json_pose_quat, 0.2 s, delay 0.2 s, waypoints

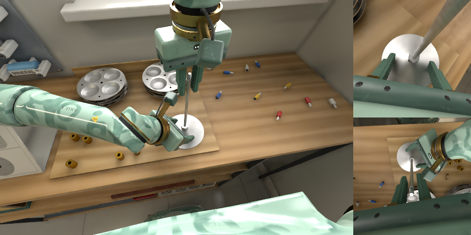R 399 -75 212, 0 0 -100, -19 98 0, 20. L 394 -66 30, 33 -56 -76, -86 -51 0, 71. Base. Camera 179 -12 439, 54 -9 -84, -17 -99 0
{"right": {"position": [0.399, -0.075, 0.212], "rotation": [0.001, 0.097, -0.995, -0.002], "gripper": 0.020}, "left": {"position": [0.394, -0.066, 0.030], "rotation": [0.171, 0.815, -0.467, 0.299], "gripper": 0.071}, "base": [0.000, 0.000, 0.000]}

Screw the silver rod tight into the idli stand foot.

{"right": {"position": [0.400, -0.075, 0.212], "rotation": [0.001, 0.094, -0.996, -0.002], "gripper": 0.000}, "left": {"position": [0.394, -0.066, 0.029], "rotation": [0.169, 0.814, -0.468, 0.299]}}
